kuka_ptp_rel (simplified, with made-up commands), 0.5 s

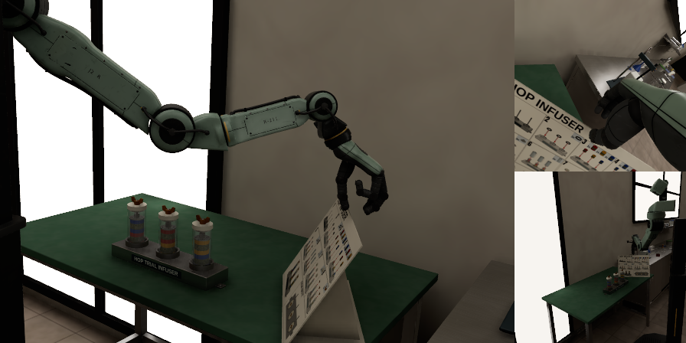R joints 65 47 60 -7 -74 12, 409 -699 292, -1 6 -100, 23 -97 -6, 35, tips 19 29 149, 30 83 150, 8 83 150, -14 48 80. Torso joints 821. Base. Camera -897 -817 660, 94 27 -23, 29 -96 5

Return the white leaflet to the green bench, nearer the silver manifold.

PTP_REL {A1 -0.12, A2 -1.71, A3 1.29, A4 -0.10, A5 0.42, A6 0.17}
GRIP(26.1)
SET_thumb({thumb_x -0.1, thumb_y 5.7, thumb_z 0.0})
SET_index({index_x 0.0, index_y -4.2, index_z -0.1})
SET_middle({middle_x 0.0, middle_y -4.6, middle_z -0.1})
